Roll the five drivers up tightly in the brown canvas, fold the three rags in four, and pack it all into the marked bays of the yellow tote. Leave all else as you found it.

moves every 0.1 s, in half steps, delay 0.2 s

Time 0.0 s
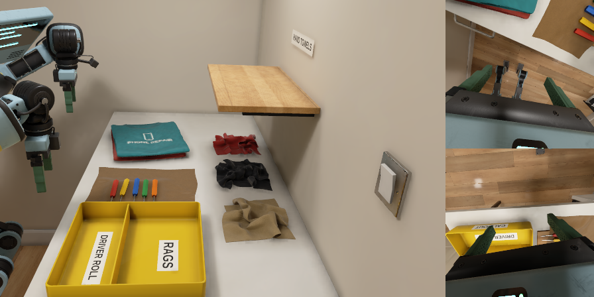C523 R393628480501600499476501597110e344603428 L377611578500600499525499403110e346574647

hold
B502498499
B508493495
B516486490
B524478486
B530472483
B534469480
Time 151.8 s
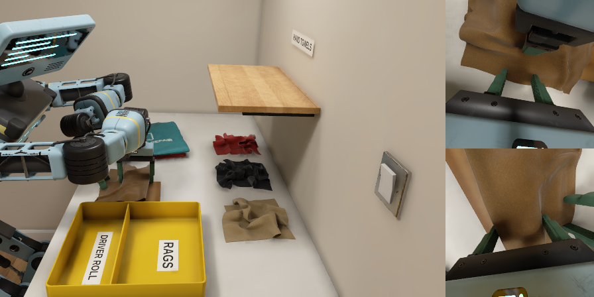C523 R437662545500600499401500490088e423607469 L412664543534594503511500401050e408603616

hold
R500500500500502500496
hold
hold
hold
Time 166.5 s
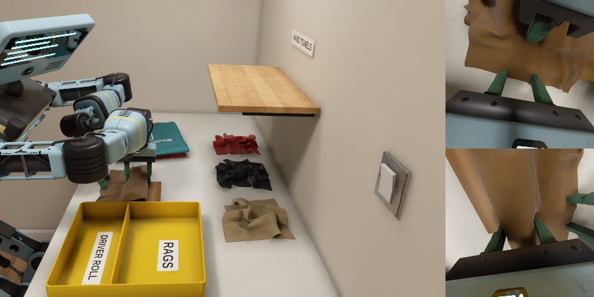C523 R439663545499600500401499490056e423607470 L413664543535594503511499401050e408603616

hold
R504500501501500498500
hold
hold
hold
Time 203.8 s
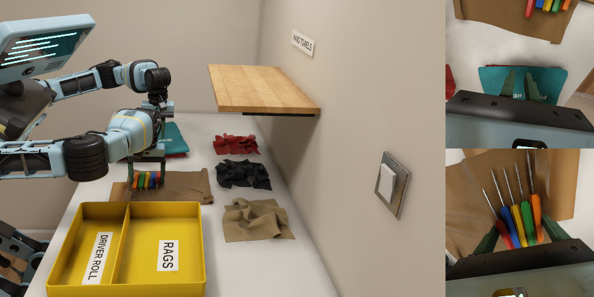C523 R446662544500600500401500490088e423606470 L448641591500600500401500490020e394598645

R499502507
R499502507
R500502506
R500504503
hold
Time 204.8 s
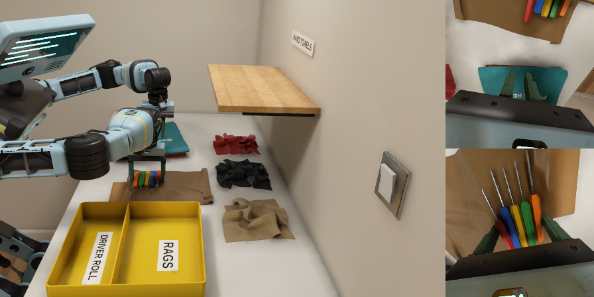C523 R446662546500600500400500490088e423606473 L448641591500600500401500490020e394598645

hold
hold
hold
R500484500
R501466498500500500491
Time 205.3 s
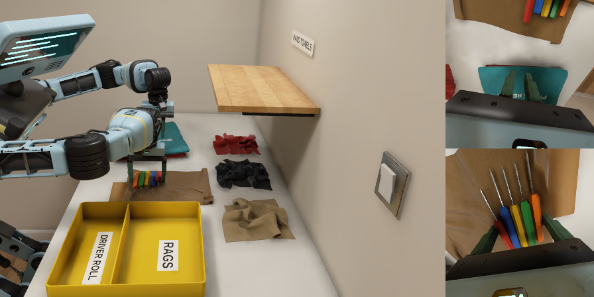C523 R446662546500600500400500490094e423606473 L448641591500600500401500490020e394598645

R505456483
R508460464500500500485
R512472444e494480449
R514488430500500500488
R515498423
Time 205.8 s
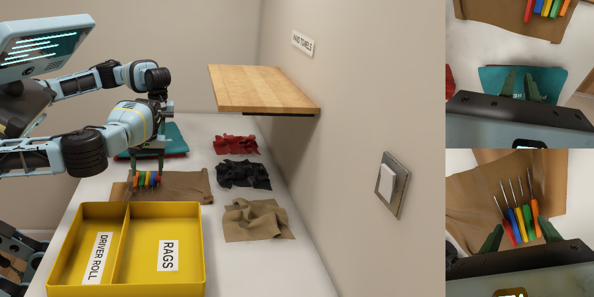C523 R447653541500600500401500490072e423602469 L448641591500600500401500490020e394598645

R513504424500500500489
R511508430
R509514441500500500495
R507524458e492506469
R505530476
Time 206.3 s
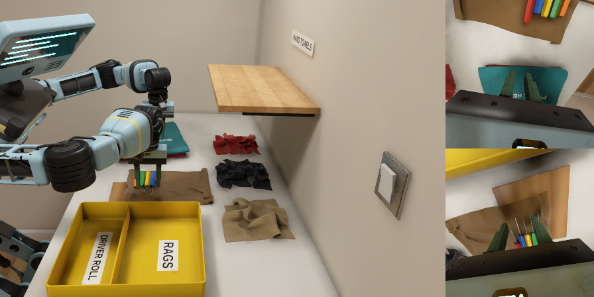C523 R451654521500600500400500490044e420602452 L448641591500600500401500490020e394598645

R501520490
hold
hold
hold
R500508500
R500516500
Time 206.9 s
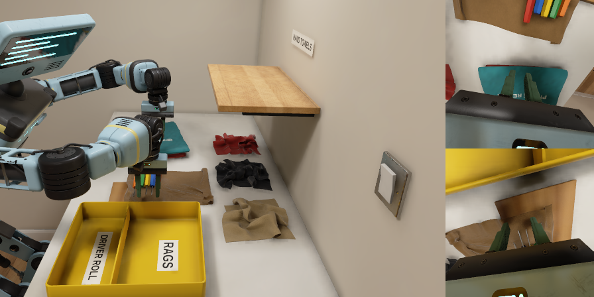C523 R452658517500600500401500490044e419604447 L448641591500600500401500490020e394598645

R498520499
R498518499497500500500
R498510499
R499504502
hold
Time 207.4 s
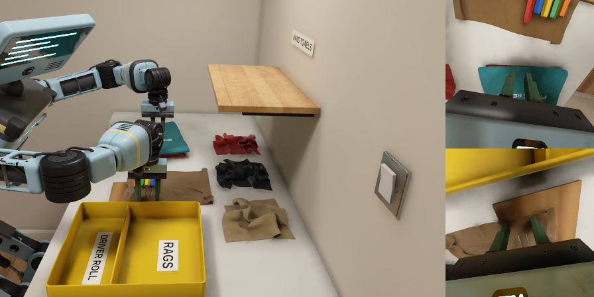C523 R452662517500600499401500490044e419606447 L448641591500600500401500490020e394598645

R500500500
hold
R501500498
R501502498
R500504500
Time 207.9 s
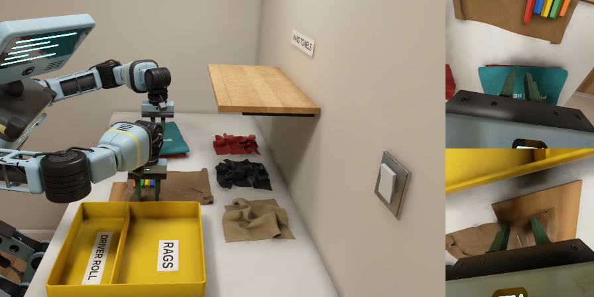C523 R452663517500600499401500490044e420606447 L448641591500600500401500490020e394598645

R500504500
R500506500
hold
hold
R500504500
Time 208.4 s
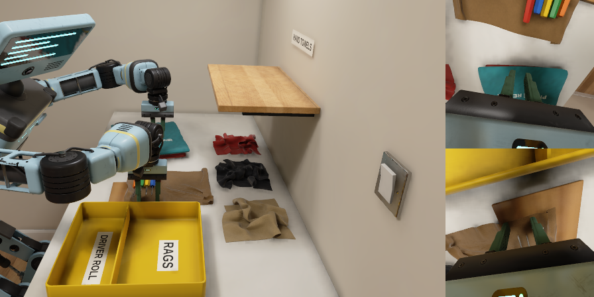C523 R452663517500600499401500490044e419607447 L448641591500600500401500490020e394598645

hold
hold
R498504499
R500504497
R501504493
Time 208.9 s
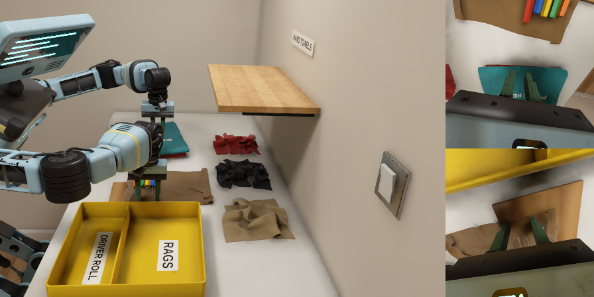C523 R452663517500600499401500490044e419607447 L448641591500600500401500490020e394598645

R501504490
R499504489
R499504489
R501504490
R502504491
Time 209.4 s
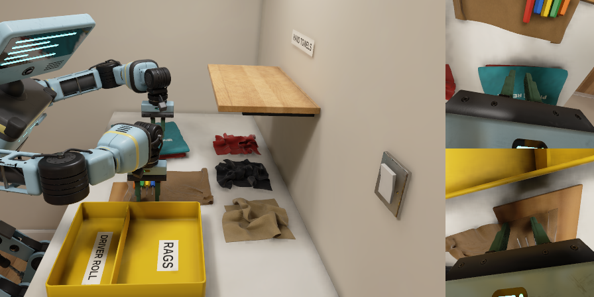C523 R452663515500600499401500490044e419607445 L448641591500600500401500490020e394598645

R501504493500500500500
hold
hold
hold
hold
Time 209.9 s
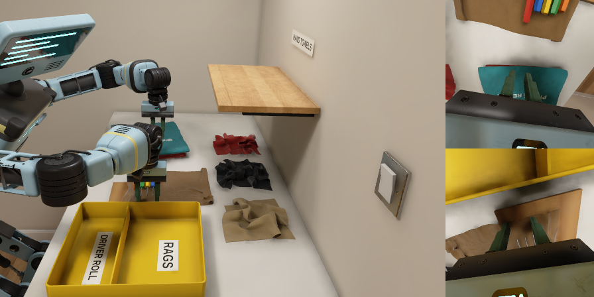C523 R452663513501600500401501490044e419607444 L448641591500600500401500490020e394598645

hold
R501494498
R501484498500500500496
R504472501
R507464504502500501493
R518464510
R526470512499500502497
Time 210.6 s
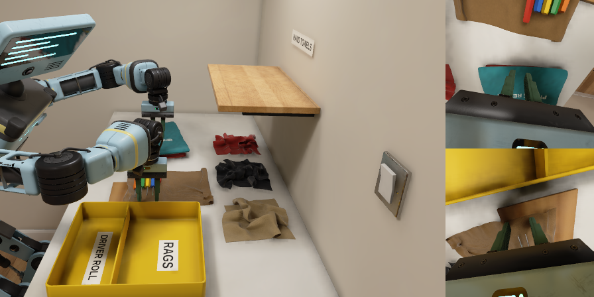C523 R453659513501600500401500490034e418606444 L448641591500600500401500490020e394598645

R526478512
R522484511500500500500
R513492506
hold
hold
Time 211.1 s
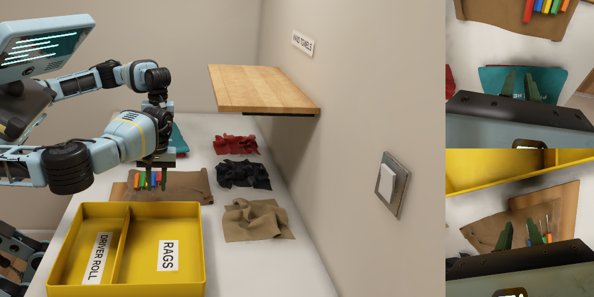C523 R458652516499600500401499490030e420603450 L448641591500600500401500490020e394598645

L499510489
L500520476
L502534462
L501544453502500501500
L499550446
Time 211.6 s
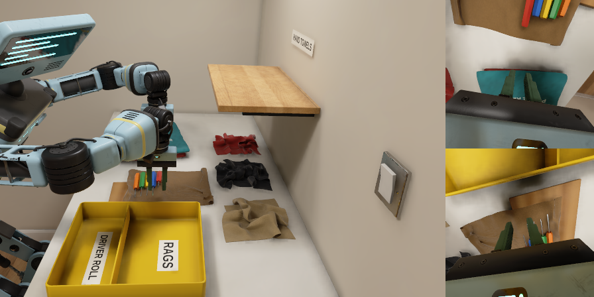C523 R459652517500600500401500490030e420603450 L449643587500600500401500490020e395599643

L498552448
L498554453
L499554459
L502546470e509518484
L502536483e505512491
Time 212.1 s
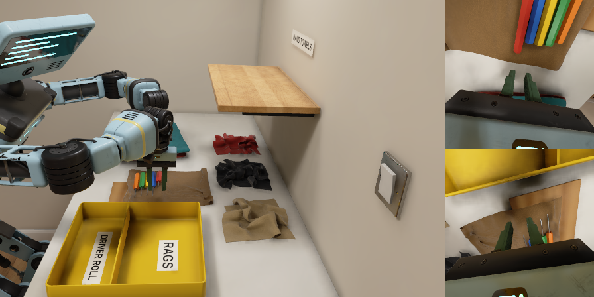C523 R459652516500600500401500490030e420603450 L448657574500600501401500490020e401606635

Re498494499 L501518493e502502494
hold
hold
hold
L500500497
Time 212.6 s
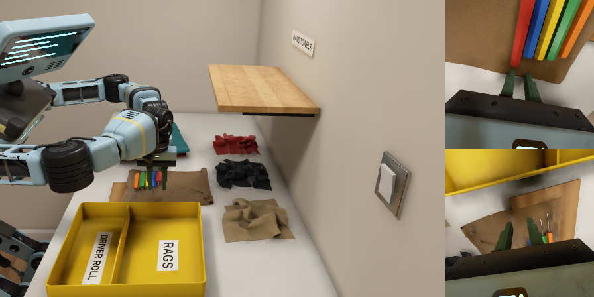C523 R459652516500600500401500490030e420602450 L449664571500600500401500490020e403608632

L501500493
L502500489
L503500487
L502500486498500499500
L502500486
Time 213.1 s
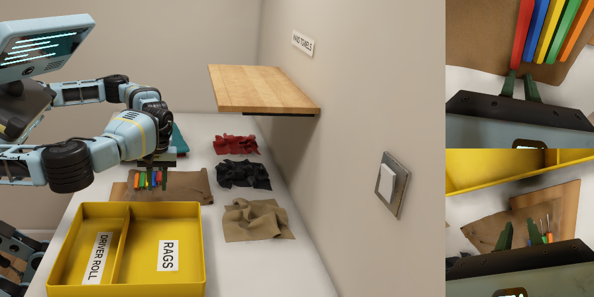C523 R459652516500600500401500490030e420602450 L449664569500600500401500490020e403608631

L502498486
L502496486
L502496486
L501496487
L501496490
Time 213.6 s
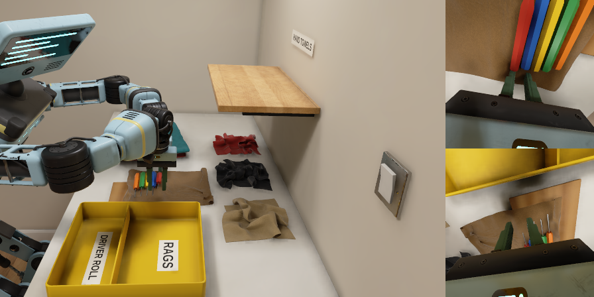C523 R459652516500600500401500490030e420602450 L450663565500600500401500490020e404608628

L501496493
L501498496
hold
hold
L498496509
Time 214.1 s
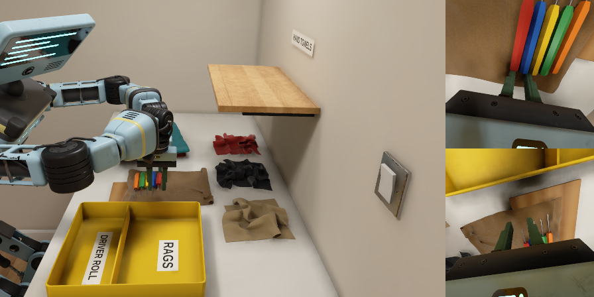C523 R459652516500600500401500490030e420602450 L450662563500600500401500490020e405608626

L497490516502500501500
L504476520
L511466521
L520470517
L526482512
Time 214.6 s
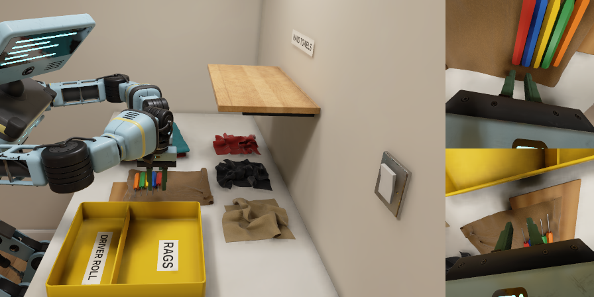C523 R459652516500600500401500490030e420602450 L450659566500600500401500490020e404607628

L529490509
L524494505
L514498502
hold
hold
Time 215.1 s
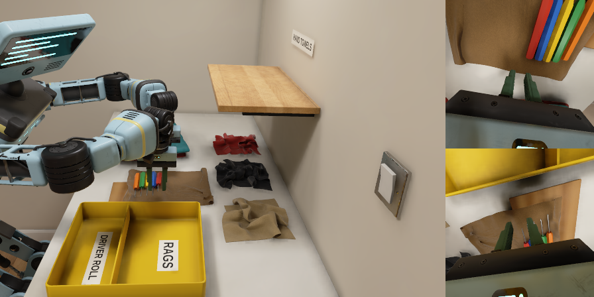C523 R459652516500600500401500490030e420602450 L457655569500600500401500490020e405605626

hold
B504500500
B517498500
B531497500
B538496500
B534497500
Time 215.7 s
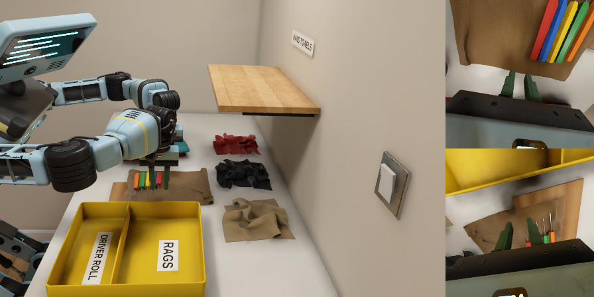C523 R462651517500600500401500490030e423602450 L460654569500600500401500490020e408605626

B519498501
hold
hold
hold
hold
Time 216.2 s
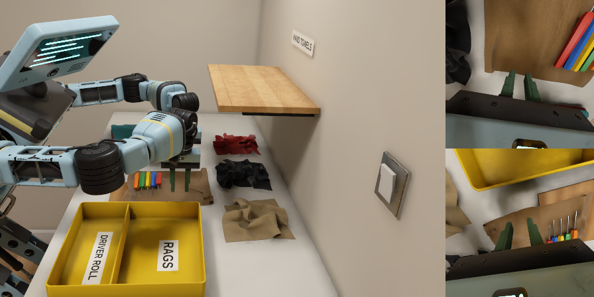C523 R475652517499600500401499490030e437602450 L473655569500600500401500490020e421605626

hold
hold
R509510502500500500497 L504508501
R522522506 L513516503
R536532510500500500497 L523522504
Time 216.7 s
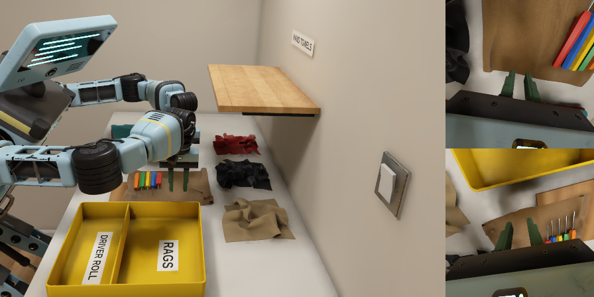C523 R475652517500600500401500490029e436602450 L473655569500600500401500490020e421605626

R548530515501500498496 L533522505
R555524516 L542518507
R561516516502500501500 L550512509499500502500
R562512517500500503500 L557508510
R561510516 L557508510
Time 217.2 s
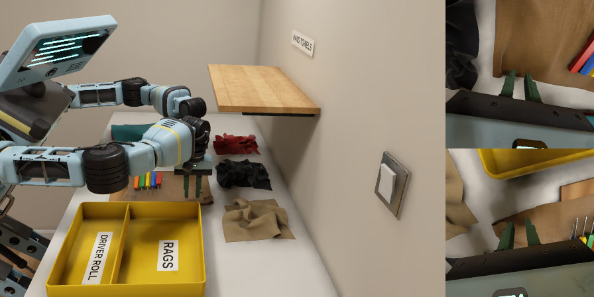C523 R486659520500600500401500490023e438606458 L481660571499600500401499490020e422608622

R549506514 L547506507500500500500
R536504510 L534504506
R519502506 L519502503
R507500501
hold
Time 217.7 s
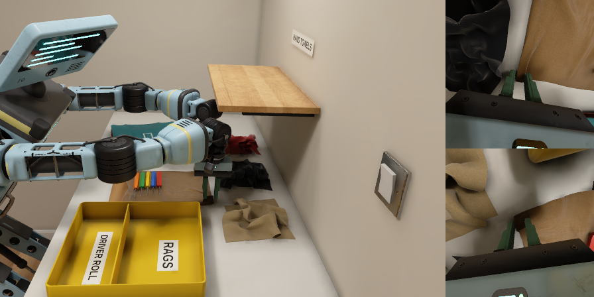C523 R499661524498600500401498490023e439609476 L493662574498600500401498489020e425610609

hold
hold
hold
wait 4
R500506500 L500504500
R501512498 L500510500
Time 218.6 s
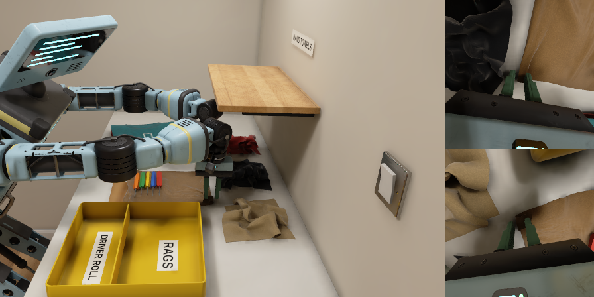C523 R499661524498600500401498490023e439609477 L493662574498600500401498489020e425610609

R503516500 L500512500
R503514500 L500510500
L500506500
hold
hold
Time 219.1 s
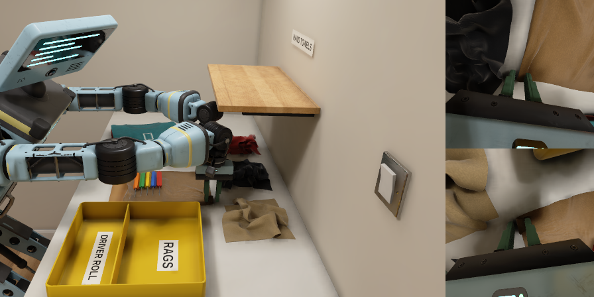C523 R500664524498600500401498490023e439610477 L493664574498600500401498489020e425611609

R500500500
hold
R500504500 L500502500
R500506500 L500504500
R500506500 L500506500
R500506500 L500506500
R500506500 L500506500
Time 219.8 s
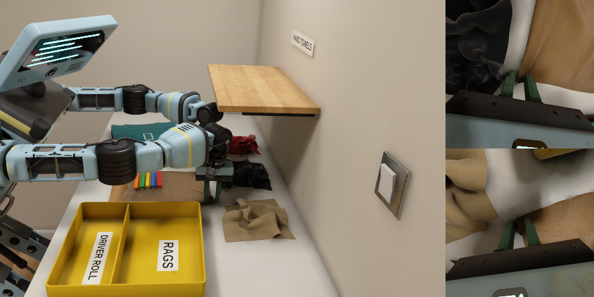C523 R500665524498600500401498490023e439611477 L493665574498600500401498490020e425611609

R500508500 L500506500
hold
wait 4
R500506500500500500495 L500508500502502501496
R498506499 L498506499
R498506499500500500495 L498506499500500500494
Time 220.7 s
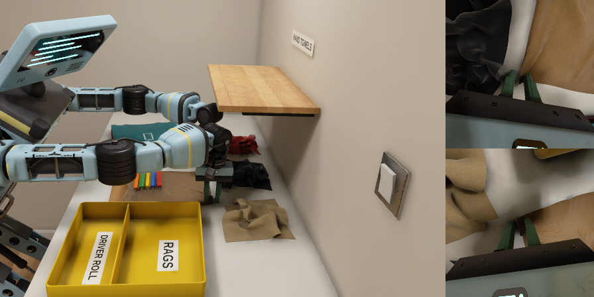C523 R500665524499600500401499490022e439611477 L493665574499600500401499490020e425612609

R497508500 L499506502
R497508500500500500497 L499506502500500500497
R496506499 L497506500
R498506499500500500497 L497506500500500500497
R497508500
